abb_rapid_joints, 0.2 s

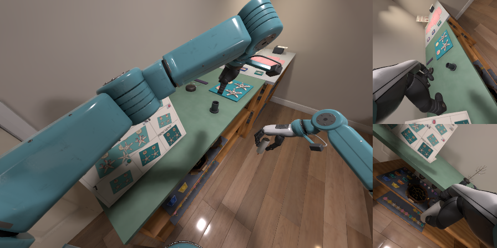R joints 56 42 -33 80 83 -77 -41, 573 -263 39, -6 7 -100, 51 86 3, 21, tips 15 27 124, 21 63 125, 4 63 125. L joints 104 -10 -64 61 36 -104 41, 617 -33 271, 4 31 -95, -99 12 0, 25, tips 16 -19 106, 16 -74 108, 6 -43 74. Torso joints 217. Base. Head 10 44. Camera 188 14 494, 71 13 -70, 18 -98 0
T_ROB_R: MoveAbsJ [56.4,42.3,-33.3,79.9,83.0,-77.1,-41.1], vmax, fine, tool0;
T_ROB_R: g_MoveTo 20.7;
T_ROB_R: Set_thumb [15.4,27.3,124.1];
T_ROB_R: Set_index [21.0,63.5,125.3];
T_ROB_R: Set_middle [4.4,62.5,124.8];
T_ROB_L: MoveAbsJ [103.7,-9.7,-63.6,61.0,36.5,-103.8,41.4], vmax, fine, tool0;
T_ROB_L: g_MoveTo 24.6;
T_ROB_L: Set_thumb [16.4,-19.2,106.4];
T_ROB_L: Set_index [16.4,-74.3,107.6];
T_ROB_L: Set_middle [6.3,-43.4,74.2];
Set_torso [216.9];
Set_base [0.0,0.0,0.0];
Set_head [10.1,44.1];

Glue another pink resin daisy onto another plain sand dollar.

T_ROB_R: MoveAbsJ [56.4,42.3,-33.3,80.0,82.9,-77.0,-41.1], vmax, fine, tool0;
T_ROB_R: g_MoveTo 5.9;
T_ROB_R: Set_thumb [16.4,35.3,122.6];
T_ROB_R: Set_index [21.1,57.2,123.9];
T_ROB_R: Set_middle [4.6,60.7,124.2];
T_ROB_L: MoveAbsJ [115.2,-6.1,-70.1,55.8,50.8,-99.5,38.8], vmax, fine, tool0;
T_ROB_L: Set_thumb [16.2,-19.4,106.5];
T_ROB_L: Set_index [16.5,-74.4,107.6];
T_ROB_L: Set_middle [6.3,-43.5,74.3];
Set_base [0.1,-0.1,0.0];
